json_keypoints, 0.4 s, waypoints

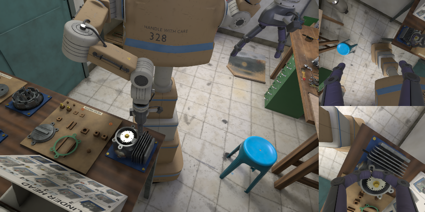R 369 -138 106, 0 0 -100, 100 3 0, 2, tips 0 -10 131, 0 8 132. L 345 221 485, 0 0 -100, 0 -100 0, 126, tips 0 75 146, 0 -74 147. Base. Camera 841 -165 790, -66 14 -74, 9 99 10
{"right": {"points": [368.7, -137.4, 226.0, 357.9, -138.2, 106.0, 379.5, -137.5, 106.0], "thumb": [0.0, -10.1, 130.6], "index": [0.0, 8.0, 131.8]}, "left": {"points": [345.2, 221.3, 605.1, 344.9, 148.3, 485.1, 344.9, 294.4, 485.2], "thumb": [0.0, 74.5, 146.0], "index": [0.0, -74.1, 146.5]}, "base": [0.0, 0.0, 0.000]}

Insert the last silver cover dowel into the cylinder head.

{"right": {"points": [368.3, -139.3, 224.0, 358.6, -140.2, 104.0, 378.5, -139.4, 104.0], "thumb": [0.0, 5.0, 118.5], "index": [0.0, -16.9, 112.5]}, "left": {"points": [345.1, 221.4, 605.4, 344.9, 148.4, 485.4, 344.9, 294.5, 485.5]}, "base": [0.4, 0.2, 0.000]}
